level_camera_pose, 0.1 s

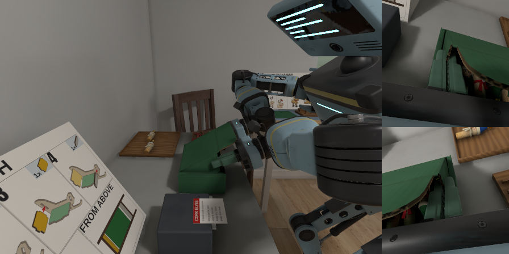R 76 294 714, -93 35 4, 5 3 100, 2. L 68 294 522, -94 35 2, 1 -4 100, 2. Base. Camera 396, -1 33 94, 100 2 0
R519574429407535504505503600002 L517574381406535502501496600002 B500500500

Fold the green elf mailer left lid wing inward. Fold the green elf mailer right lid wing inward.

R520574428407538503504503600000 L517574380407537501500497600000
